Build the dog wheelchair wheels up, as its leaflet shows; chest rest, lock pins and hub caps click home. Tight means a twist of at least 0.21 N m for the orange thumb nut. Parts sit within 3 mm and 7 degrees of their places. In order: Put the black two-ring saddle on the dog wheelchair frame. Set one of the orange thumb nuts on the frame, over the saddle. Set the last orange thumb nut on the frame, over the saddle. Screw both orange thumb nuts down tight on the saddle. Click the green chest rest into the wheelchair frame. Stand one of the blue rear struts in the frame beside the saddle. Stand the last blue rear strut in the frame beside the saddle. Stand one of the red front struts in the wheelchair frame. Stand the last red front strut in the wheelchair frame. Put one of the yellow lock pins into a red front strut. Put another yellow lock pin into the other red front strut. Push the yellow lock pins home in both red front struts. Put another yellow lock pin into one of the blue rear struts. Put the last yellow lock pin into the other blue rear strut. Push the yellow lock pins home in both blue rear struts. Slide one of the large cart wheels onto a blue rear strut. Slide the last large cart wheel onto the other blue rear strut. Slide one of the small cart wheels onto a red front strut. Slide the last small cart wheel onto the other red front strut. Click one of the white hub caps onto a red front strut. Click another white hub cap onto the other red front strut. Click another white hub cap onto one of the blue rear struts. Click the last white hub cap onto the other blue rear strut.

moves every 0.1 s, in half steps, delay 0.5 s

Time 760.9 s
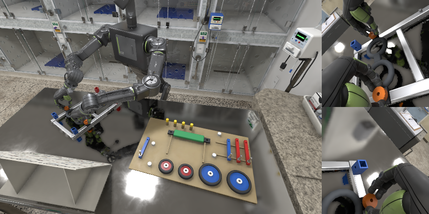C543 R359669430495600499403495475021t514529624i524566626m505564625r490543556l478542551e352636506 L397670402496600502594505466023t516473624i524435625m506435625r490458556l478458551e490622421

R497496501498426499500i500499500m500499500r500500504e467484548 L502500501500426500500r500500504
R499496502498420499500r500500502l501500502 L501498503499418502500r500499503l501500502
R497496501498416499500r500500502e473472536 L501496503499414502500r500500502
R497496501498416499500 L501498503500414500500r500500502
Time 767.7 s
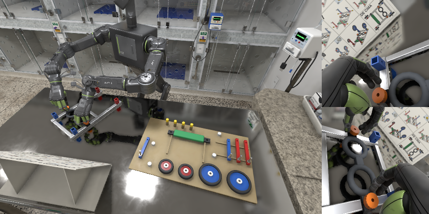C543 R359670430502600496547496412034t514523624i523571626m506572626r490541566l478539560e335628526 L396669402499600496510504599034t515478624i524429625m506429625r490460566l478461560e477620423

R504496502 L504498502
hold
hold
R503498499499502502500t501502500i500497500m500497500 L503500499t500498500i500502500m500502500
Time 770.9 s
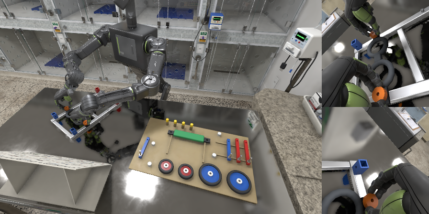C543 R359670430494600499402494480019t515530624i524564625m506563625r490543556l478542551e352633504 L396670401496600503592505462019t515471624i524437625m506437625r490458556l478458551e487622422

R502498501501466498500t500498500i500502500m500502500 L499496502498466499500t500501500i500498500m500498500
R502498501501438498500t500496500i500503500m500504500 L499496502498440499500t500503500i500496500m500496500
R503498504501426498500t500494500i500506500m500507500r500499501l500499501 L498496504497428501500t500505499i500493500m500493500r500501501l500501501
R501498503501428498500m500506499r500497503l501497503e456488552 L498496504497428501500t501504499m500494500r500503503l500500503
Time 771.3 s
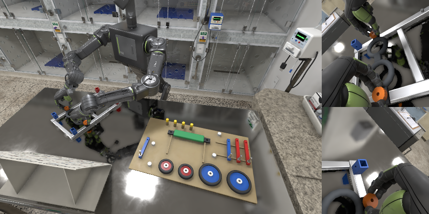C543 R359670430495600499402495479019t515529624i524564626m506563625r490543555l478542550e352633504 L396670401496600502592505462020t515472624i524437625m506437625r490458556l478458551e487622422

R498498504500430500500i499503500m500504500r500499505l501499504 L501496503499430502500r500501506l500501504e514490498
R496498503500430500500m500501500r500499504l500500505 L501498503500430500500t501500500r500500505l501503504
R497498501499426497500r500500506l501499505 L502500501500424500500t500499500r500501503l501502504
R499498502499418497500r500499505l501499504e472486546 L500498500500416500500i499499500r500500502l501501503
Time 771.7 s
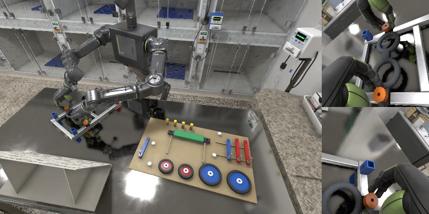C543 R360670430497600498422496438031t515524624i525570626m506569625r490542556l478541551e345633512 L396670401496600499600504507031t515477624i524431625m506432625r490459557l478459552e495619421

R496498503498414499500r500500504e476476535 L501498503499414502500m500499500r500500502
R497496501498418499500r500500502l500500501 L501496503499416502500r500500502l500500502
R497496501498422499500l500500501 L501498503500420500500r500500502
R498496499498424499500 L502498501501422498500
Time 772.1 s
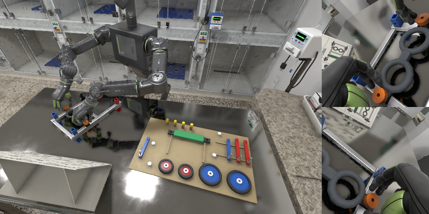C543 R360670430498600497459497409034t515522624i524571626m506572625r490541562l478540557e337630523 L396670401497600497586504551033t515478624i524429625m506429625r490460562l478461556e496618420

R500498500499424497500 L502500501501422498500e421502518
R502498501499422497500 L503500504499422497500
R502498501498428499500 L503498504499428497500
R504496500497456501500 L503498504501458498500
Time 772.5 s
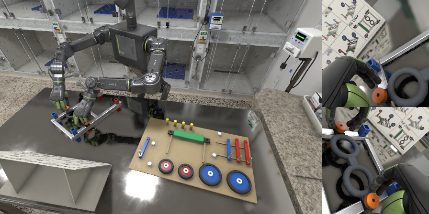C543 R359670430501600496521496402034t515522624i524571626m506572625r490540566l479539559e334626528 L396670401497600495539505592034t515478624i523429625m506428625r490460565l478461559e485620422

L504498505500486500500
L505498503
R503498504502500501500
hold
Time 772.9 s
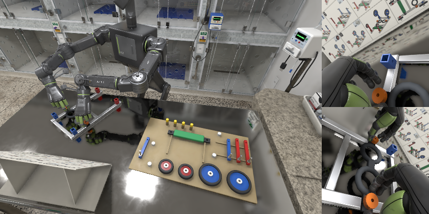C543 R359670429504600497572495431034t515522624i524571626m506572625r490540566l478539560e337627521 L396670401501600495479505598034t515478624i523429625m506428625r490460566l478461559e469621426

hold
R499500497499502502500t500504500i500493499m500496500 L503502499503502499500t500496500i500506500m500504500
R500502496 L505502498i500509500
R502502496499502502500t500504500i500494499m500496500 L507500499503502499500i500504500m500504500
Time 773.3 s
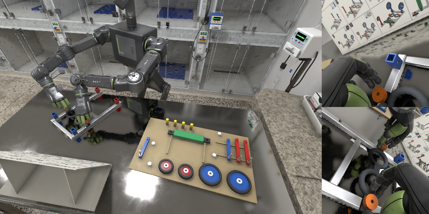C543 R359670430504600497574495433034t515522624i524571626m506572625r490540566l478539560e338627519 L396670402501600494476506597034t515478624i523429625m506428625r490460566l478461559e468621427

R503500499500504500500t500503500i500496500m500496500 L504500500t500497500i500504500m500504500
Rt500503500m500496500 L502500501500504500500t500497500i501500500m500504500
R501498503500502500500t501500500i500501500m501500500 Lt500501500m500501500
Rt501506499i499498499m500499499r500500499l500500499 L504498502500502500500t501495499i499503499m500501499
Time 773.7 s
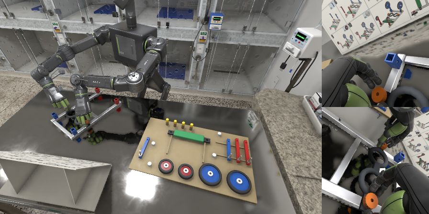C543 R359671429503600497574496433027t515525624i524566625m506569625r490540566l478539560e338627519 L396670401501600496477505597027t515475624i523434625m506431625r490460566l478461559e468621427

R504498502500508500500t501512497i499494498m500496498r500500497l501500497 L502498501500508500500t501489497i499506498m500504498r500500497l501500497
R504498502500538500500t501515496i499492498m499494498 L503498499500538500500t501487497i499507498m500505498
R503498504499568502500r500500497l501501497 L503498499499568502500t500490498i499505499r500500497e563494478
R504498505499578502500t503515496i499491498m500495499r500500497 L504498500499578502500i499505499r500500497l501499498
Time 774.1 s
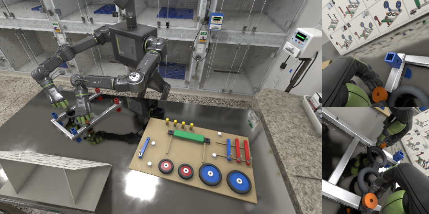C543 R359671429503600497572495431023t515526624i524564625m506565625r490540566l478539560e338627519 L397670401501600496480504598023t515473624i524435625m506435625r490460566l478461559e468621426

R504498502500578500500i498490497m500494498l500500498 L503498499502578501500t500488497i499506498m500505498l501499498
R504498500501578498500t505515496i498489497r500500497l500500498e499504506 L503498499502578501500t500486496i499508498m499507498r500500497l500499498e567492487
R504498500500580500500i498490497l500500498 L503498499501580503500r500499497l500500498
R504498500500580500500r500501497l500501498 L503498499501580503500t500485496i499508498l500500498
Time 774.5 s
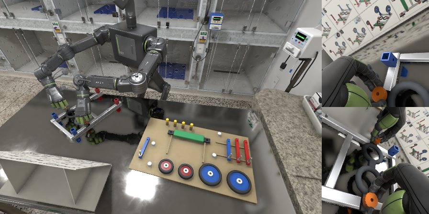C543 R358671429502600496551496414019t513530624i524564625m506562624r490540563l479539556e335627525 L396670401501600496507504600020t516471624i524437625m506436624r490460563l479461557e476621424

R504498500500562500500 L502496501501560503500r500499498l500499498
R504498500500538500500 L500496500499538502500e517486497
R502498501500528500500r500501499l500501498 L499498502499528502500t499488496i499506498r500499498l500499498
R502498501502524501500 L499498502500524500500t499490498i499505499m501504499
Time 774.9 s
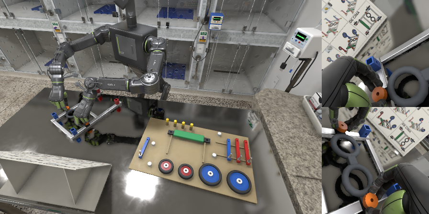C543 R359671429500600496494496400018t514529624i524563625m506561624r490540559l479540554e334627528 L397670401498600497562503579019t516471624i524437625m506436624r490460559l479460554e491619421

R504498502502524501500 L499498502502524501500r500499499
R504498502500524500500r500501499 L501498503502524501500r499498499
R504498502500524500500 L501498503500524500500t500489497i499504499e498494499
R502498501500526500500 L501498503499526502500
